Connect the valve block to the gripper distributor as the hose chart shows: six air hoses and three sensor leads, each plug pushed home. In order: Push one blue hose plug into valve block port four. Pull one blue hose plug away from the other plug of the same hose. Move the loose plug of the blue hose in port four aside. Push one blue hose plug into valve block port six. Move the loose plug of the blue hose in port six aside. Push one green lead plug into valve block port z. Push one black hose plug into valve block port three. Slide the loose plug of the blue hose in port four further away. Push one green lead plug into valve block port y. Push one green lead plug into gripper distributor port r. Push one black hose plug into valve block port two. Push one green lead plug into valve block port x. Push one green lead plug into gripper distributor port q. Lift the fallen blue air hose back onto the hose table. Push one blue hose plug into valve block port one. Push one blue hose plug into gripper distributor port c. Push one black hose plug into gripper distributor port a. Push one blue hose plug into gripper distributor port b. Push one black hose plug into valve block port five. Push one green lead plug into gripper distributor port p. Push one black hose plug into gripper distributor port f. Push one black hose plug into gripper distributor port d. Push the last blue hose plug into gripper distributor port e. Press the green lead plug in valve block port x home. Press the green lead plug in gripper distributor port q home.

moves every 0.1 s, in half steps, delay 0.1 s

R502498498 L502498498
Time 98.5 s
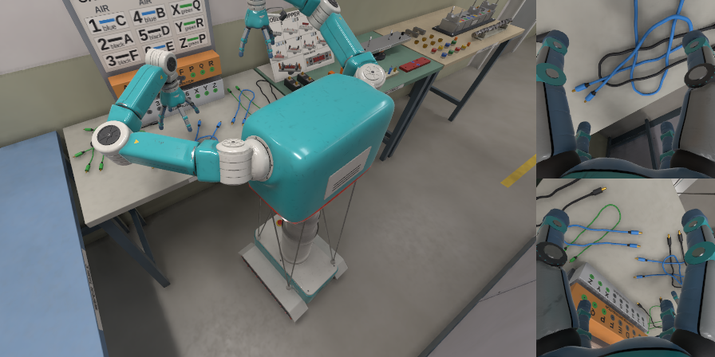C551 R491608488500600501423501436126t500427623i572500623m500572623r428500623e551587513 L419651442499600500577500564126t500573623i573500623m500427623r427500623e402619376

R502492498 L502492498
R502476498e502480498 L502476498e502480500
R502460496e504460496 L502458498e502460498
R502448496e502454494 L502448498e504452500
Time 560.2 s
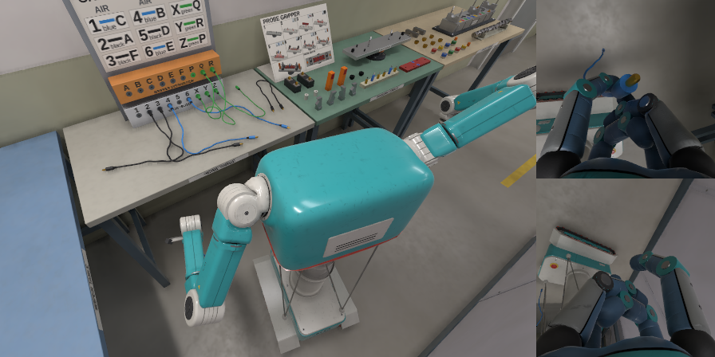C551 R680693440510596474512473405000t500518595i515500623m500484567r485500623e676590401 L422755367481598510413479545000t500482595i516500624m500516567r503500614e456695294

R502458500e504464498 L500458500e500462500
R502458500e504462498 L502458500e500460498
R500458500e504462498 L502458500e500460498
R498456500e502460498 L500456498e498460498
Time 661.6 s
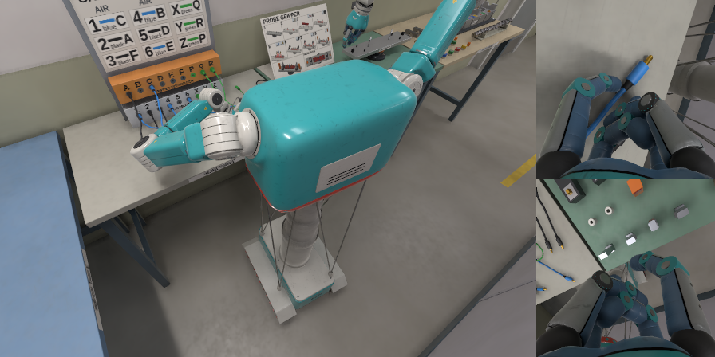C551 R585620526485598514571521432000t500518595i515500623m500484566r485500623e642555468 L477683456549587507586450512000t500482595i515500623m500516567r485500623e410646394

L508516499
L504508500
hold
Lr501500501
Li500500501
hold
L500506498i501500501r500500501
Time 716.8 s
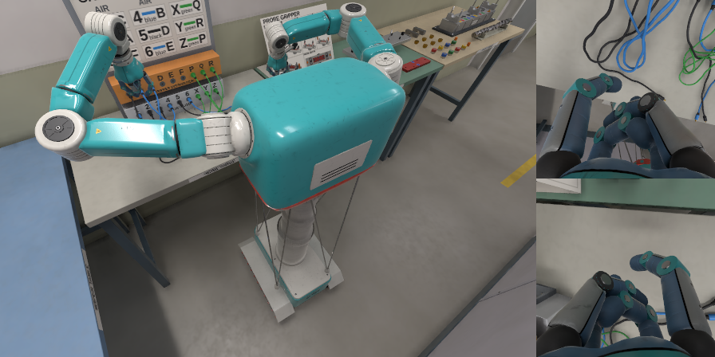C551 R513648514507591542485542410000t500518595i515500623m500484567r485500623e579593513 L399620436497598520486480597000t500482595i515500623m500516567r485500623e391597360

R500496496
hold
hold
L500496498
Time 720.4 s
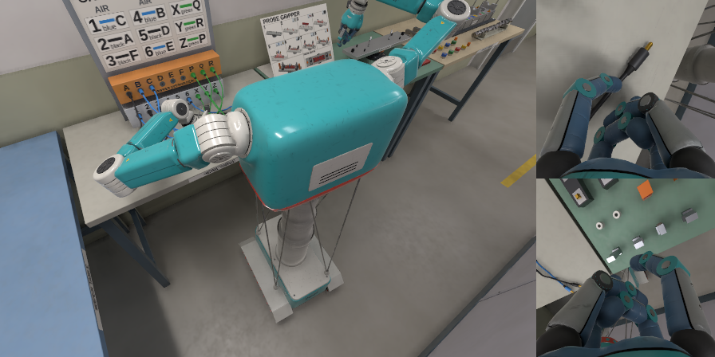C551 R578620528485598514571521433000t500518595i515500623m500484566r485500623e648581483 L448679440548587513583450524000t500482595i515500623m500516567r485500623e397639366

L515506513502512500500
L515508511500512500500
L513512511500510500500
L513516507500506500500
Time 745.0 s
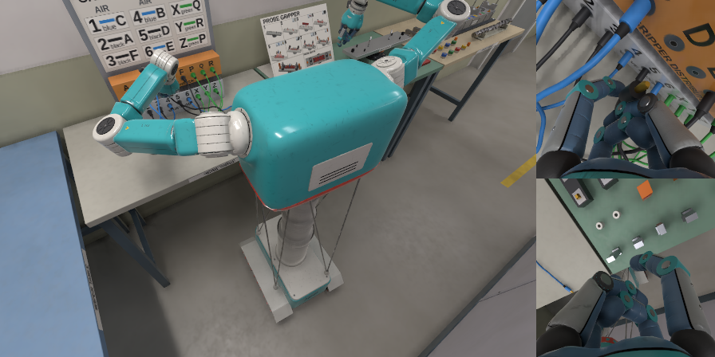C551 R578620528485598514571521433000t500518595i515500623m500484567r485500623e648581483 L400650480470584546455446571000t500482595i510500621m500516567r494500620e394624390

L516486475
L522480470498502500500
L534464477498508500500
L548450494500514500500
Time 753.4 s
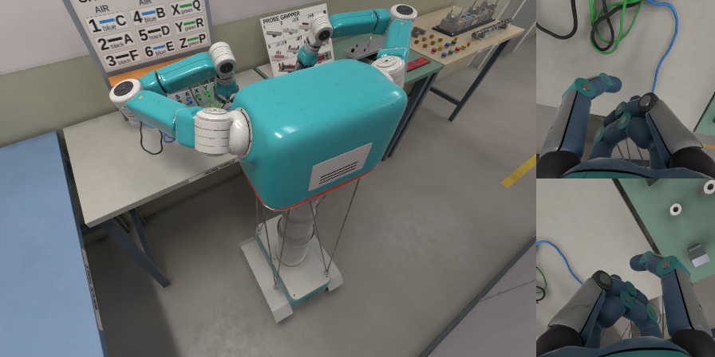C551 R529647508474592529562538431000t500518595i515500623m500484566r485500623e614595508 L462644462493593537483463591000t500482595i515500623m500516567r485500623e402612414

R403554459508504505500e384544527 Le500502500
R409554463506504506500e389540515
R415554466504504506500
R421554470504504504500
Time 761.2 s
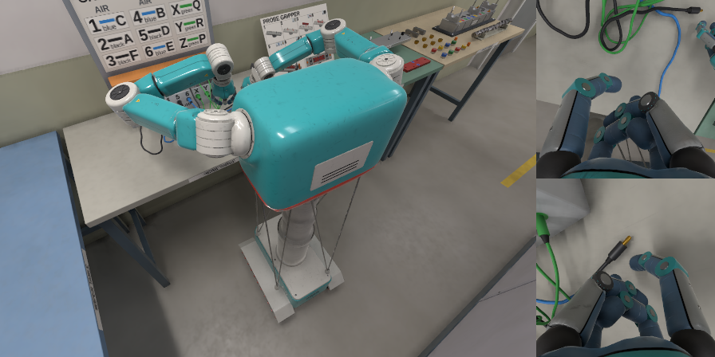C551 R472675515453581535565559451000t500518595i515500623m500484567r485500623e565605510 L459644458492593536479463590000t500482595i515500623m500516567r485500623e401612409

R519496507500504500500 L498498496 B500503513
R519498507500506500500e514494505 L498496494 B500503514
R521498508500506500500e514494505 L498496494500498500500 B500504515
R523496508500506500500e514496505 L496496494 B500504516
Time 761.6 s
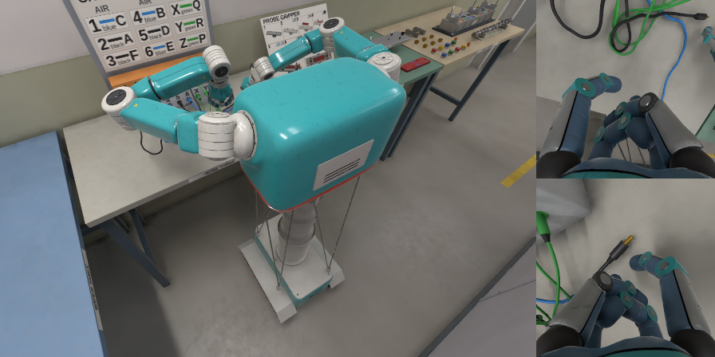C551 R472676514453581535565559451000t500518595i515500623m500484567r485500623e564605512 L457644455490593536475463590000t500482595i515500623m500516567r485500623e401612403

R525496508500506500500 L496498494 B500505517
R525498510500506500500 L498498494 B500506518
R527498510500506500500 L498498496 B500507518
R529498512500508500500 L498498496 B499507519
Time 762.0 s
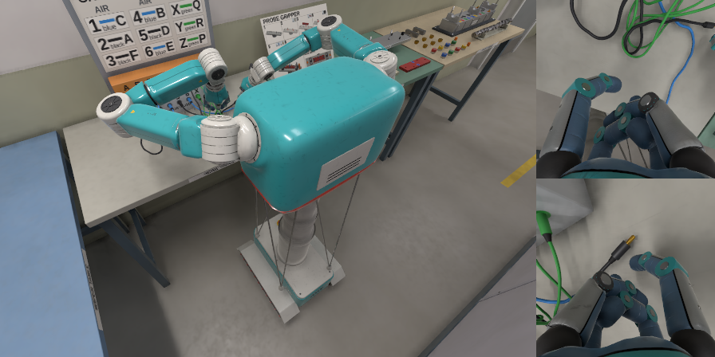C551 R471676514453581535565559452000t500518595i515500623m500484567r485500623e562604516 L453644450488593535470463588000t500482595i515500623m500516567r485500623e401612395

R529496512500508500500 L496496494500498502500 B499508520
R529496510500506500500 L495496492 B500509523
R529498512500506500500 L495498492 B500510522
R533498515500508500500 B500511522
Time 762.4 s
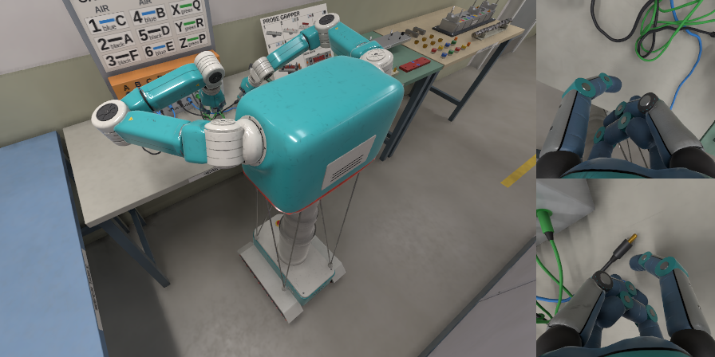C551 R470675513452581534565559452000t500518595i515500623m500484566r485500623e560604520 L449644444484593534464463585000t500482595i515500623m500516567r485500623e401611384

R537496513500510500500 L500496494 B500512524
R535496513502510500500e521490506 L497496492 B501513523
R535498513500510500500e523494506 L498498494 B501514524
R535498515500510500500e531496510 L496500496 B501515523
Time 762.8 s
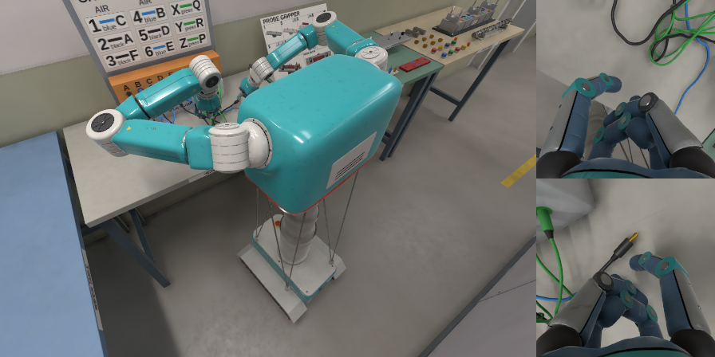C551 R470676513452581534565559452000t500518595i515500623m500484567r485500623e557603523 L446644438482593533458463583000t500482595i515500623m500516567r485500623e402611376

R541498517500510500500 L500498496500498500500 B501516525
R539496515500508500500 L497496492 B501517524
R537496515500508500500 B501518525
R537498515500510500500 L498498494 B502518527
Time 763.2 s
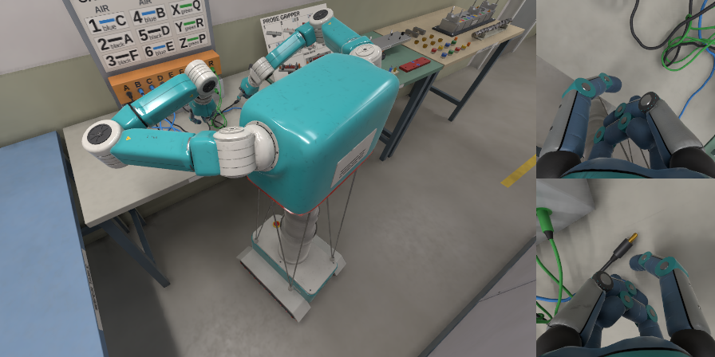C551 R471676513452581534565559452000t500518595i515500623m500484567r485500623e556603528 L443644431480593531451463579000t500482595i515500623m500516567r485500623e405611363

R537498513500510500500 L497498492 B503519528
R537496515502510500500 B503520526
R541496517502510500500 L500498498 B503521525
R545498517500510500500e531492508 L502496496 B504522526
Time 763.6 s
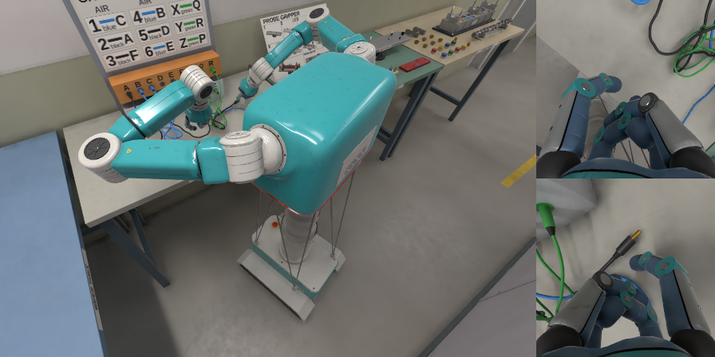C551 R470676513452581534565559452000t500518595i515500623m500484567r485500623e553603531 L441644424478593530446463575000t500482595i515500623m500516567r485500623e408611355

R541498515500510500500 L500496494 B505523525
R539498517500510500500 B504524521
R544500521500512498500 L496500502500502500500 B504525519
R546496519500510500500 B504525525
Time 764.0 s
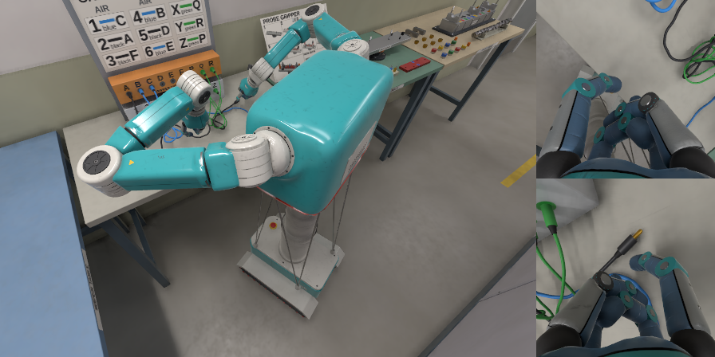C551 R471676513452581534565559452000t500518595i515500623m500484567r485500623e550602535 L439644417476593528440463571000t500482595i515500623m500516567r485500623e411611345

R537496513500508500500 L500496494 B504527521
R537498515500510500500 B504527521
R537496515500510500500 L500496498 B504528521
R537496515500508500500 B503529519
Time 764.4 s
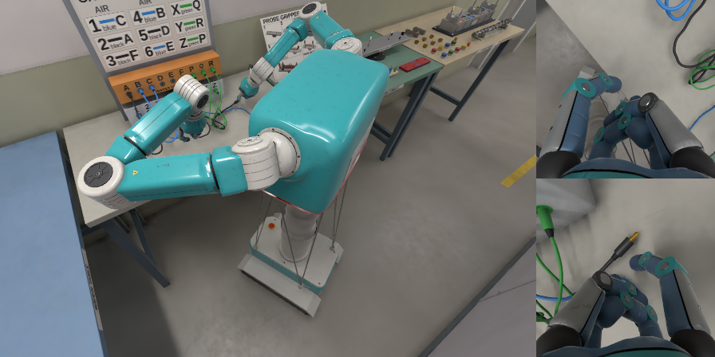C551 R471676513452581534565559452000t500518595i515500623m500484566r485500623e546601540 L437644409473593526435463567000t500482595i515500623m500516567r485500623e417611334

R537496513500508500500e525494508 B503530520
R535496511500508500500e522492504 L502498496 B503530523
R529498510500508500500e520494504 L497498492 B503531519
R531498514500508500500 L498498498 B503532517
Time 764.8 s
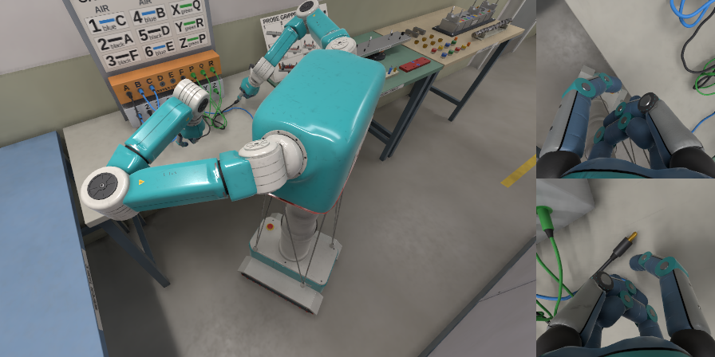C551 R471675513452581534565559452000t500518595i515500623m500484567r485500623e544600542 L437644404472593525432462563000t500482595i515500623m500516567r485500623e420611329

R535498511500508500500 B503533518
R535496511502508500500 B503534515
R531498512502508500500 L500498500500502500500 B503534514
R529498510500506500500 B502535513
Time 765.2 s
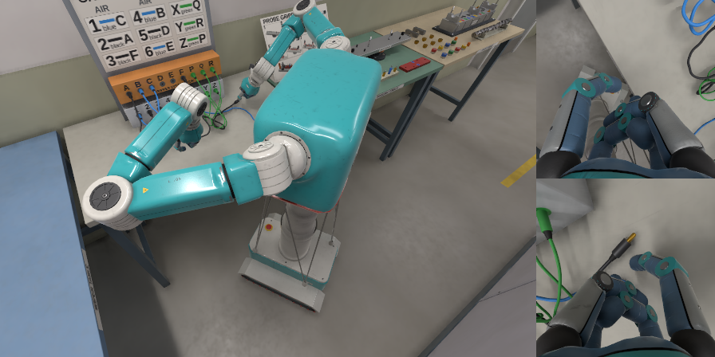C551 R472675514452581535565559452000t500518595i515500623m500484567r485500623e541599544 L436644400471593523429463559000t500482595i515500623m500516567r485500623e424611323

R527498510500506500500 L500496500 B502536512
R525496508500506500500 L502496498 B502536515
R516498505500504500500 L500498496 B502537512
R519498507500504500500 L500498500 B502537510
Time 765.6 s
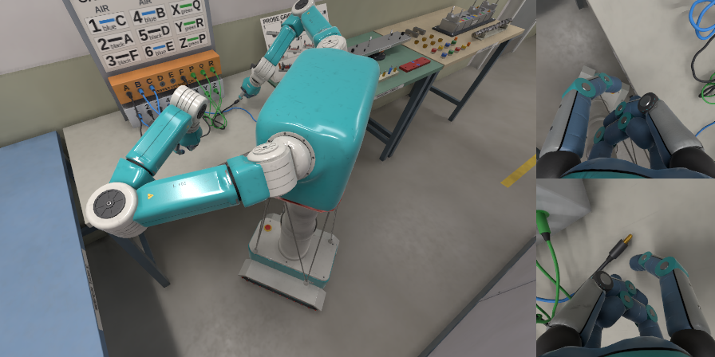C551 R473675514453581535564559451000t500518595i515500623m500484567r485500623e540599546 L436644396470593522427463557000t500482595i515500623m500516567r485500623e426611319

R523496506500504500500 L502496502500502500500 B502537510
R520496504500504500500 B502538507
R516498505500504500500 L500498502 B502538506
R514498505500504500500 B502539505
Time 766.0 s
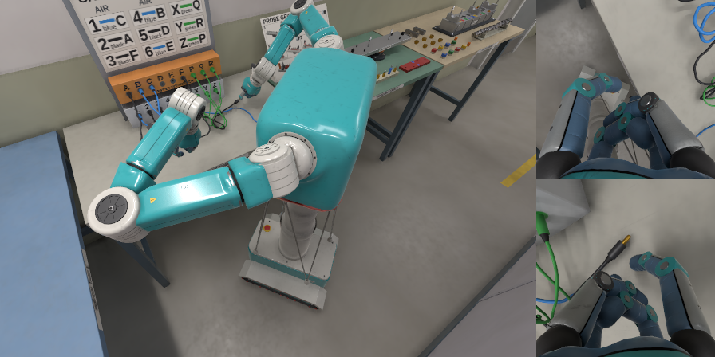C551 R473675515453581535564559451000t500518595i515500623m500484567r485500623e539599547 L435644394470593522426463556000t500482595i515500623m500516567r485500623e429611316

R512498503500504500500 L502498502500502500500 B501539503
R510496503 L502498502 B501539502
R508496501 L502496502
hold
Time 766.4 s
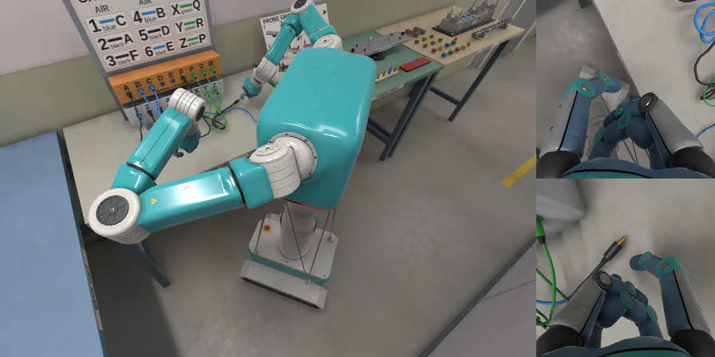C551 R475675515453581536563559450000t500518595i515500623m500484566r485500623e540598547 L435644394470593522426463556000t500482595i515500623m500516567r485500623e429611316

R504498502500502500500 L500498502
L502498502500502500500
hold
hold
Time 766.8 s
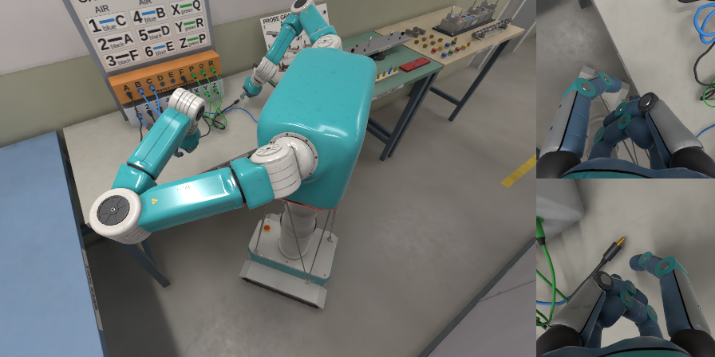C551 R475675515454581536563559449000t500518595i515500623m500484567r485500623e540598548 L435644394470593522426463556000t500482595i515500623m500516567r485500623e429611316

R498496498500508500500 B500500500
R494494496498518498500
R487492491496530496500
R485494493496542494500
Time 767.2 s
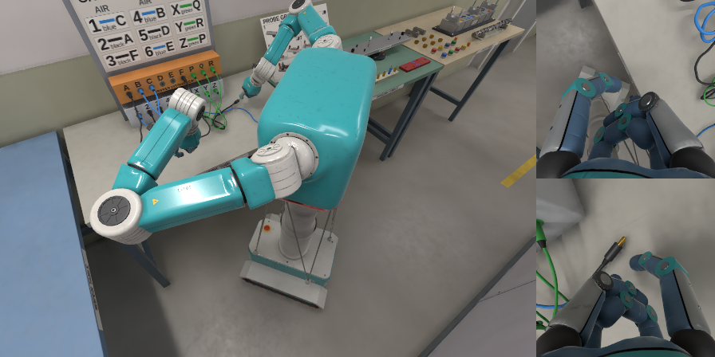C551 R474675515458582539559557443000t500518595i515500623m500484567r485500623e534600547 L436644394470593522426463556000t500482595i515500623m500516567r485500623e430611316

R481492493496548494500 L500498502
R481492491496548496500
R481492491494548496500e446506480
R479494492494550496500
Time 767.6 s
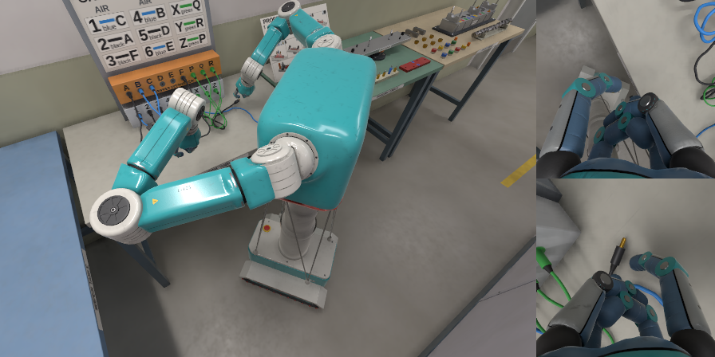C551 R470674513477585547537553424000t500518595i515500623m500484567r485500623e522602543 L435644394470593522426463556000t500482595i515500623m500516567r485500623e429611316

R477496492494550498500
R477498492494548498500
R477502492494548498500
R475504492494548500500 L502498498
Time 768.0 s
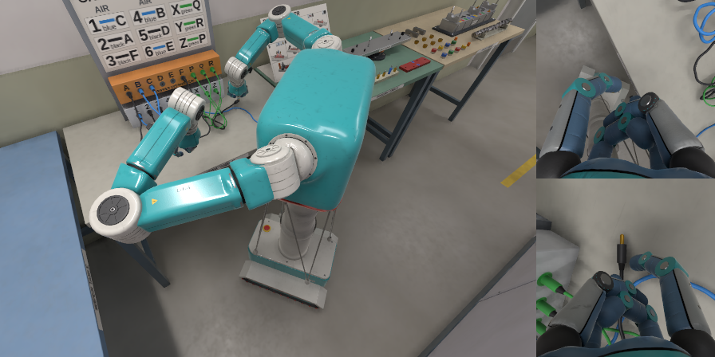C551 R466674512497588548506548413000t500518595i515500623m500484567r485500623e513606538 L435644395470593522426463556000t500482595i515500623m500516567r485500623e429611317

R475504492494546502500
R479504494496542502500
R486502495496534500500
R490502497498522500500
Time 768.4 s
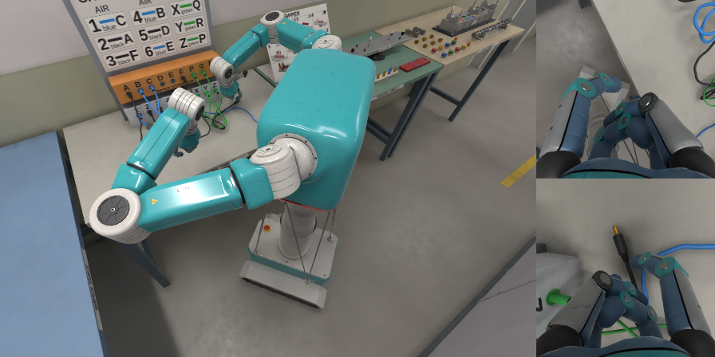C551 R461676511510589544479545413000t500518595i515500623m500484566r485500623e508608535 L435644394470593522426463556000t500482595i515500623m500516567r485500623e429612317

R496500498500510500500
hold
R502496500
R502496500500500502500
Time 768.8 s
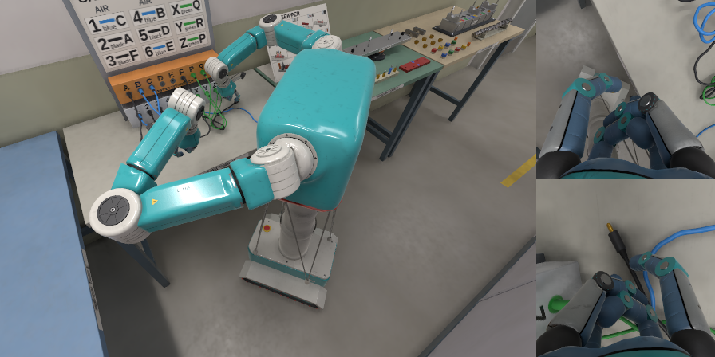C551 R460676510515590541470544415000t500518595i515500623m500484567r485500623e507610534 L435644394470593522426463556000t500482595i515500623m500516567r485500623e429612317

hold
hold
R500504502500502500500
R500510506500504500500
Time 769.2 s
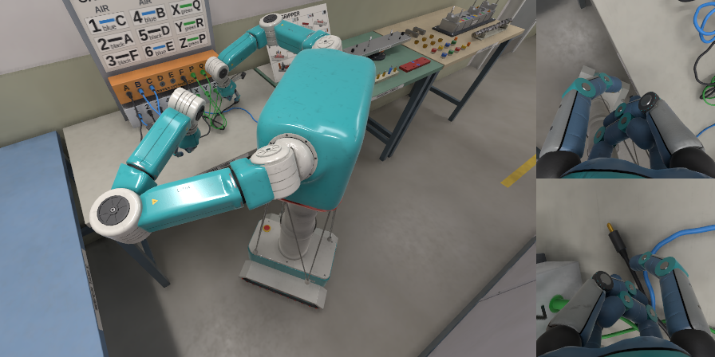C551 R460676510514590542470544415000t500518595i515500623m500484567r485500623e507610534 L435644394470593522426463556000t500482595i515500623m500516567r485500623e429612317

R503514508500506498500
R503516510502506498500
R503518510502506500500
R503520510
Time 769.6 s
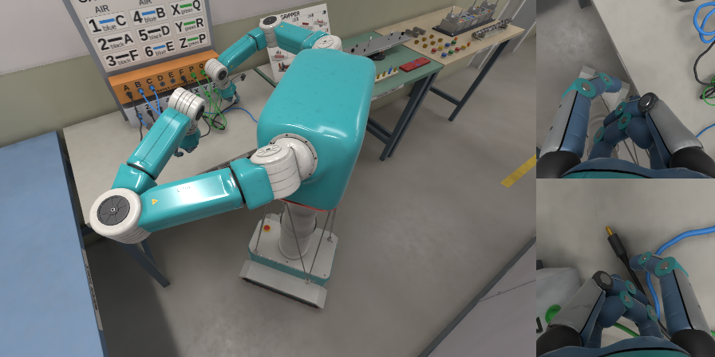C551 R460680512517589541467545417000t500518595i515500623m500484567r485500623e507612534 L435644394470593522426463556000t500482595i515500623m500516567r485500623e429612317

R503520510500504500500
R505518508
R504514506
R504510506
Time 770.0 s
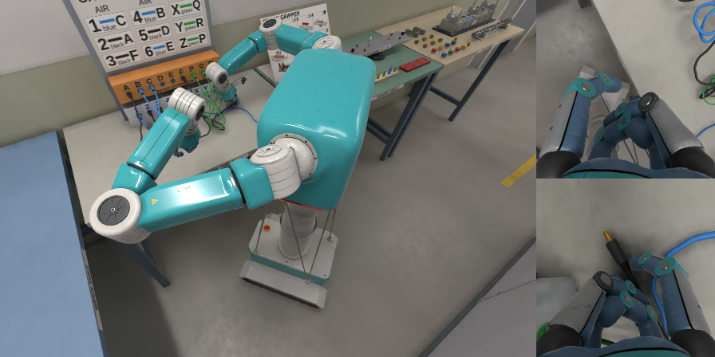C551 R460684514518589541465545418000t500518595i515500623m500484567r485500623e507614534 L435644394470593522426463556000t500482595i515500623m500516567r485500623e429612317

R502504504
R502500502
Ri501500500
Rr499500501
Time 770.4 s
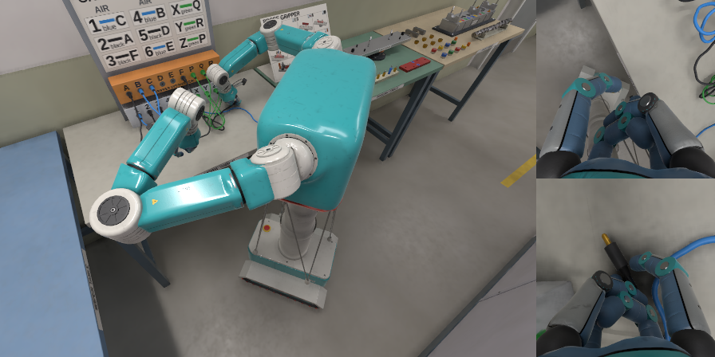C551 R461686515518589541465545418000t500518595i515500623m500484566r486500623e508615534 L435644394470593522426463556000t500482595i515500623m500516567r485500623e429612317

Rr498500502
R502504502i502500500
R504508504i501500500r496500502
Rr495500502
